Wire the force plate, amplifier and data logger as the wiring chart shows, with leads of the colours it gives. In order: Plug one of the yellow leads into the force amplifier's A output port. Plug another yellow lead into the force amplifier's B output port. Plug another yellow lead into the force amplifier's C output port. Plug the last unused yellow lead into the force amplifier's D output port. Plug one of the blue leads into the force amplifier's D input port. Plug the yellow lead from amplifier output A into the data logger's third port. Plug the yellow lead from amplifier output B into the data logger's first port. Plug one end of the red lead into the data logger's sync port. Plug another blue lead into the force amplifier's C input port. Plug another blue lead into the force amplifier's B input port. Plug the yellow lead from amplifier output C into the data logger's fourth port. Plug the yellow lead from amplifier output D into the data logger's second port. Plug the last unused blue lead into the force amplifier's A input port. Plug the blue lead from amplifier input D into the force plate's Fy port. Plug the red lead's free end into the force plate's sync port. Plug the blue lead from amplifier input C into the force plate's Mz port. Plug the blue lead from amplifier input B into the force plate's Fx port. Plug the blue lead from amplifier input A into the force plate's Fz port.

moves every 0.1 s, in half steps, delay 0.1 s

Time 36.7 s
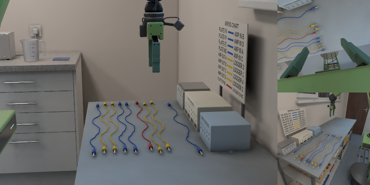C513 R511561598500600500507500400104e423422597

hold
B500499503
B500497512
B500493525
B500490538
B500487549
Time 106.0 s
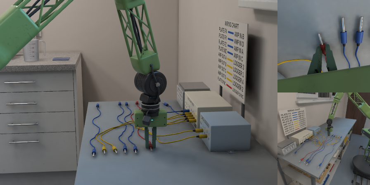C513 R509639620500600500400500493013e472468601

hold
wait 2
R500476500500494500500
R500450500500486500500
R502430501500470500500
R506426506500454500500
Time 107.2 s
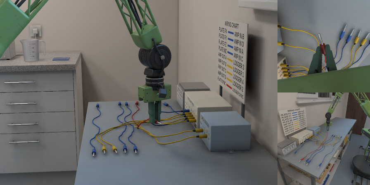C513 R514615625499600500418500443012e460454597

R559494552500442500500
R561506553500442500500
R560514550501444498500
R560524548503444499500
R557536541503442499500
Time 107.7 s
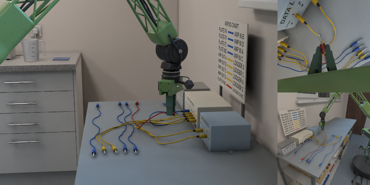C513 R529614639499600500459499409012e465462603

R551550532501442498500
R543558522501446498500
R533558511500464500500
R524550503500484500500
R512528500
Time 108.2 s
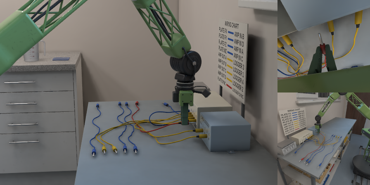C513 R542627646499600500505500400012e476477609

hold
hold
hold
hold
R507500500
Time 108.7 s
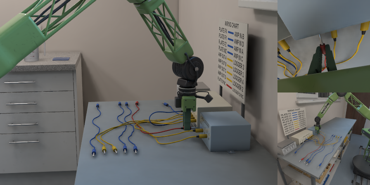C513 R543631647499600500506500400012e478480610

R517498499
R529500499
R535500501
R541500502
R544500502
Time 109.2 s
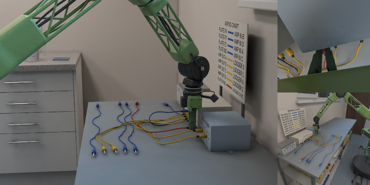C513 R550630647499600500506500400012e481482609

R538502503
R527500503
R506500502
R500500500500500496500
R497500501
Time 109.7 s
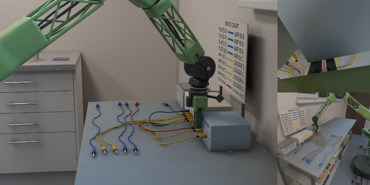C513 R554630647498600500506500400012e483485609

hold
hold
R498500499500500500512
hold
hold
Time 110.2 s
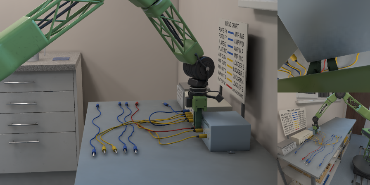C513 R553631647500600500507500400021e483485609

hold
hold
hold
R489476498500506500500
R475452494500516500500
R452446479500534500500
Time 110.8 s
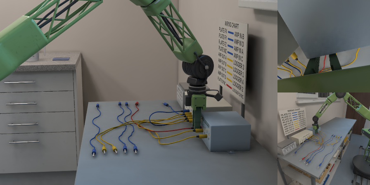C513 R552627647500600500503500400024e482483609

R432464466500552500500
R421480457500560500500
R417488455499560502500
R419496453499560502500
R419498453499560502500
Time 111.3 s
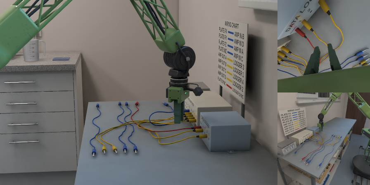C513 R533620637500600500456500410024e471468603

R416498454500560500500
R416502454499560502500
R417504452499560502500
R419506453499562502500
R420516454500562500500
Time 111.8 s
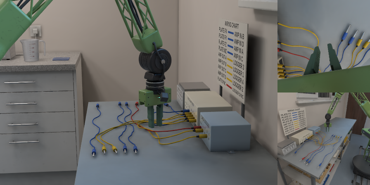C513 R511621624500600500415500447024e462457598

R424526459500558500500
R440536467499550502500
R457538475499540502500
R477526488499524502500
hold
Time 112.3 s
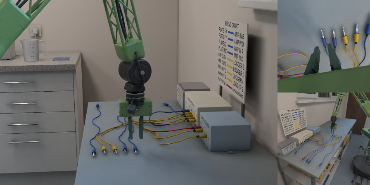C513 R495629615500600500400500491024e461456597

R500500500
hold
hold
hold
R502516501500502500500
R502534504
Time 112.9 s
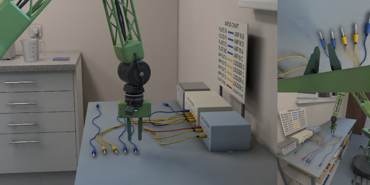C513 R495629615500600500400500492024e462456597

R502540504500502500500
R500534500
R498526499
R500522500
R500510500
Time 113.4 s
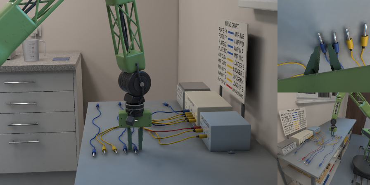C513 R495638615500600500400500494024e468463601

hold
R500500500500502500476
hold
hold
hold
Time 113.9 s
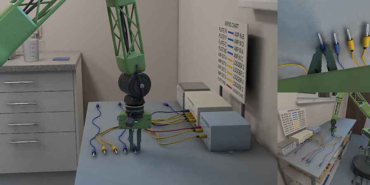C513 R495639615500600500400500495013e468464601

hold
hold
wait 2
R500474500500496500500
R501442503500490500500
R504406512501476498500
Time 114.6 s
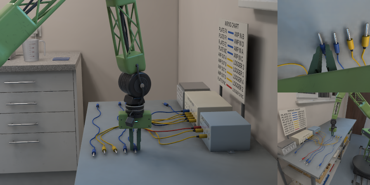C513 R495637615500600500400500493012e467463600

R512392526500462500500
R523404557500456500500
R533432590500454500500
R542468612499454502500
R547488620500454500500
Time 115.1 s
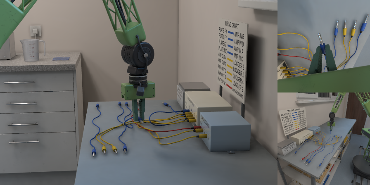C513 R500613627500600500408500462012e452449599

R548502623502454501500
R547504624503454499500
R547504624501456498500
R548504623501456498500
R548506623503454499500
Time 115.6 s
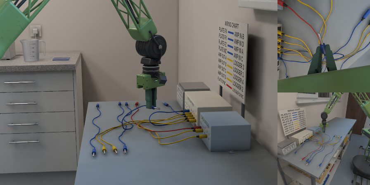C513 R512612659500600500432499427012e454459616

R548506623503454499500
R547506624500454500500
R548506623500454500500
R549510621501454498500
R552520616503456499500
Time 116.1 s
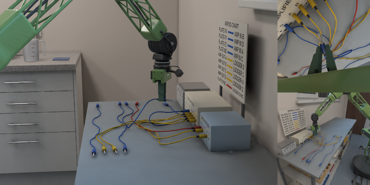C513 R524613693499600499469499405012e458476633

R554548598503456499500
R555574573503458499500
R544576540501472498500
R528562515501488498500
R513532501
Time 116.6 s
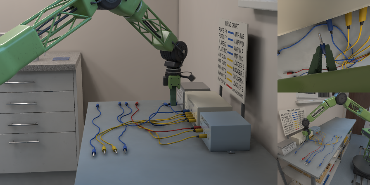C513 R537626715499600499505499400012e467501648

R506512499
hold
hold
hold
hold
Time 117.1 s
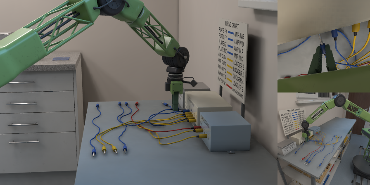C513 R539630716500600500506500400012e468505648

R509500496
R519500496
R530502498
R535502501
R544500502
R544498502
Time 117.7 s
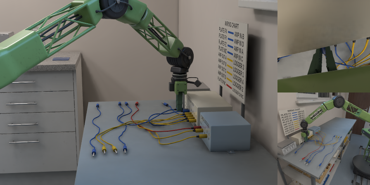C513 R544631715499600500506500400012e471508648

R537500502
R525500502
R509500501
R502500501
R500500500
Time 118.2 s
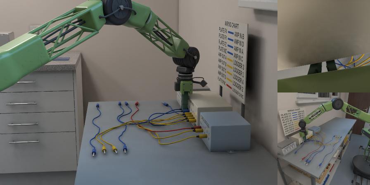C513 R549630716498600500506500400012e474513648

hold
hold
R502500497499500497512
hold
hold
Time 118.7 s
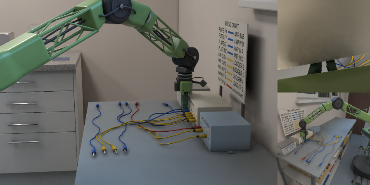C513 R549631715500600500507500400016e474512648

R500498500500500500500
R499498502
hold
hold
hold
R490476496500504500500
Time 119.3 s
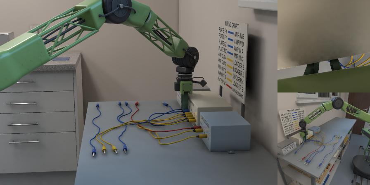C513 R549630715500600500507500400024e474512647

R478452486500510500500
R455444452500526500500
R438462418500540500500
R432478395500548500500
R432490388499550502500
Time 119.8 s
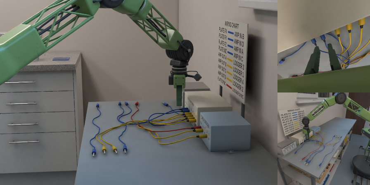C513 R540621706500600500489500401024e468495641

R431498385499550502500
R430498387499550502500
R430498387499550502500
R433502386499550502500
R431500385499550502500
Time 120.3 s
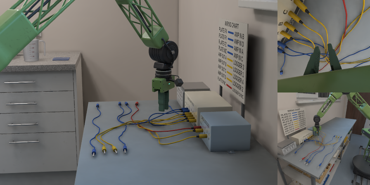C513 R522620676500600501446501416024e461472626

R430500387499550502500
R433500386499548502500
R433500386499548502500
R433500386497550501500
R432504388497550501500
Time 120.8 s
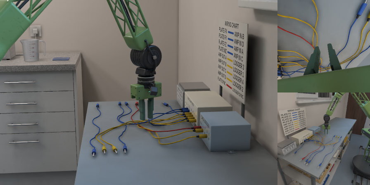C513 R504620646500600501414501449024e455458611

R432518391499548502500
R437530398499546502500
R454538423499538502500
R471538453500526500500
R488526478500514500500
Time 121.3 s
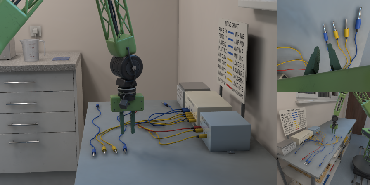C513 R488625619500600501401500489024e456453600

R494510494
hold
hold
hold
hold
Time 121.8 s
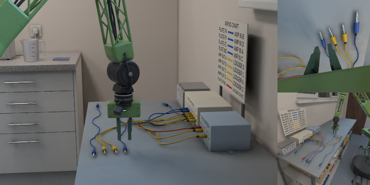C513 R486629616500600501400500495024e458454600

R501516503
R501534503
R502540504
R499532502
R499526502
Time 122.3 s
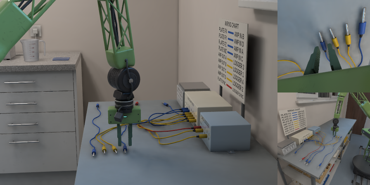C513 R486635617500600500400500495024e462459602

R500522500
hold
hold
R500500500
R500500500499500502476
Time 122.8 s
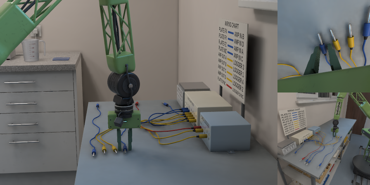C513 R486639617500600501400500495024e465462604

R500500500
hold
hold
hold
hold
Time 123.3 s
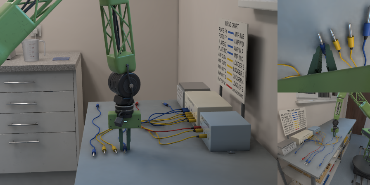C513 R486639617499600500400499495012e465463604

hold
hold
R500474500500498500500
R502444501500492500500
R504410509501478498500
R511396524500466500500
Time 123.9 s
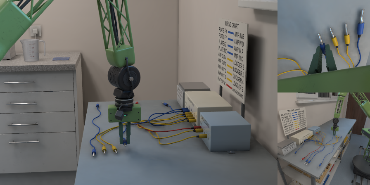C513 R486631617500600500400500490012e461458602

R523404553500460500500
R537428583500458500500
R547462606500458500500
R550486615500460500500
R553502619500460500500
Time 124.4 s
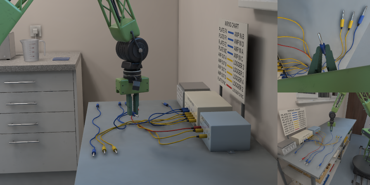C513 R494612636500600500411500454012e447447602

R551504618500458500500
R551504618501458498500
R553506619503458499500
R553506619503458499500
R551504618503458499500
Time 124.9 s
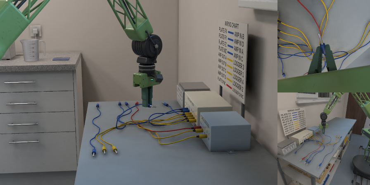C513 R508613668499600499435499424012e451459619

R552504616501460498500
R552504616501460498500
R551504618501458498500
R551506618502458501500
R555512615502458501500
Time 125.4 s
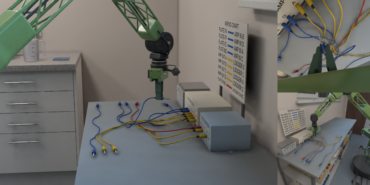C513 R522613699500600499469499405012e456476636

R556524609503460499500
R555550592501460498500
R554572568501462498500
R544576535501474498500
R529558511
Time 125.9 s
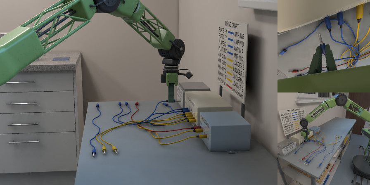C513 R536625723499600499504499400012e464502651

R514532500503498499500
hold
hold
hold
R508502498
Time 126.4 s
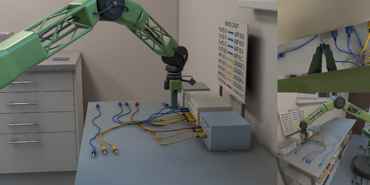C513 R538630724500600500507500400012e468510653

R518500497
R529500499
R537500502
R544500502
R544500502
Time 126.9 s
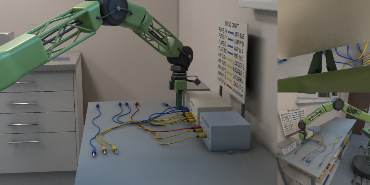C513 R545630724499600500506500400012e471514652

R537502502499500497500
R525502502
R509502501
R502502501
R500502500
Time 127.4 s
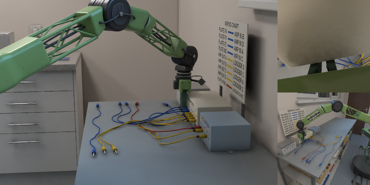C513 R548630724499600499506499400012e473519652

hold
hold
R503500499500500500512
hold
R501500498
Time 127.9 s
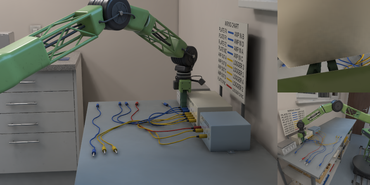C513 R549631724499600500507500400021e473518652

hold
hold
hold
R490476496500504500500
R478454486500508500500
R457446456500518500500
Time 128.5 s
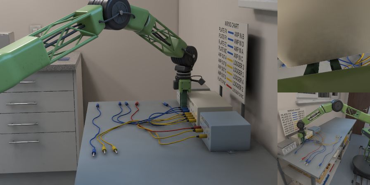C513 R548629723499600500506500400024e472516652

R441462425500530500500
R432476402500536500500
R430488394500538500500
R429498391499540502500
R428498390499540502500
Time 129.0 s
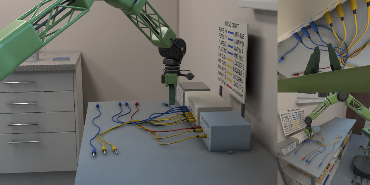C513 R533620704500600501479501402024e464489640

R429498388499538502500
R429500388497538501500
R429500388497540501500
R428500390499540502500
R430500389499538502500
